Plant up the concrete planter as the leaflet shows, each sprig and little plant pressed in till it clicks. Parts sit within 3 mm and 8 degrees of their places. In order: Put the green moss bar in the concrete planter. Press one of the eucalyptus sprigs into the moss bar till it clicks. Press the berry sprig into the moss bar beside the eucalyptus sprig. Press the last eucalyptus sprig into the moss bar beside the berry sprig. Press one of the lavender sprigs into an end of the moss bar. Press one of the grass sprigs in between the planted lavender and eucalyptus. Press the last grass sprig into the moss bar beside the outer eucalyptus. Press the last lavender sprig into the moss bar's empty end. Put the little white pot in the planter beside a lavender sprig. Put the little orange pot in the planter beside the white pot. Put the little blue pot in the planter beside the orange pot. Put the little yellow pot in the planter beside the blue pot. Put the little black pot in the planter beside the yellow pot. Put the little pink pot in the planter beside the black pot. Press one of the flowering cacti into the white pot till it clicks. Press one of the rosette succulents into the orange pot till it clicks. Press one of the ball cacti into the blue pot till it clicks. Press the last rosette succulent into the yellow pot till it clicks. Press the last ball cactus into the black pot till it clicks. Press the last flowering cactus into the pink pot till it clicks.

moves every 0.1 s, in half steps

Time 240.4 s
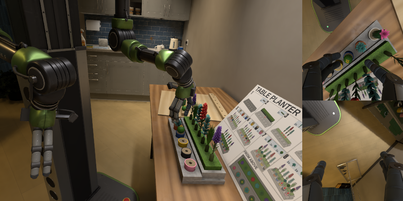C524 R430587335490593466561478424126t500425646i512574647m488574647e373500374 L537584406499600500570501571057t500538645i512463646m488463646e468518455

L478438612502456500500
L478450612502452500500
L480460608502452498500
L484470602502452498500
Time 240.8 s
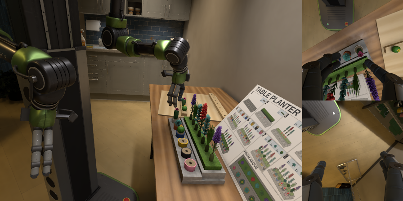C524 R430587335491593465561478424126t500425646i512574647m488574647e373500374 L534576424499600499550501587057t500538645i512463646m488463646e459516461

L488476598502450498500
L494482592502450500500
L498486588502450500500
L504490586502452500500
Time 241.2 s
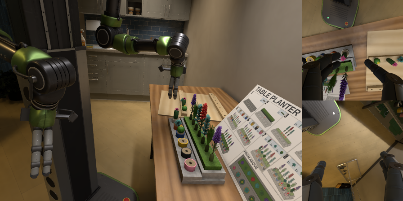C524 R430587335491593465561478424126t500425646i512574647m488574647e373500374 L533573439499600499523501597057t500538645i512463646m488463646e452515461

L508494584502452498500
L514498584502452498500
L520502584502450498500
L526506588502450500500
